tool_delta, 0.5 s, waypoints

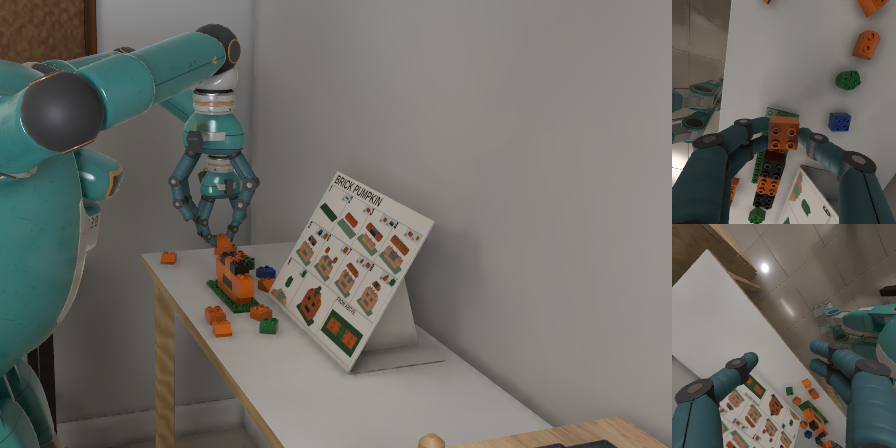R -165 355 1365, 1 100 1, -98 1 20, 56, tips 0 -37 146, 12 36 147, -12 36 147. L -228 575 1992, 0 100 0, 82 0 58, 27, tips 0 22 145, 12 -22 146, -12 -22 147. Base. Camera 681, 1 26 97, 100 -4 0

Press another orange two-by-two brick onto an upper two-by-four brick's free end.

R500500500t500500500i500500500m500500501 L465495491500500522485t500492497i500507498m500506498 B500500500
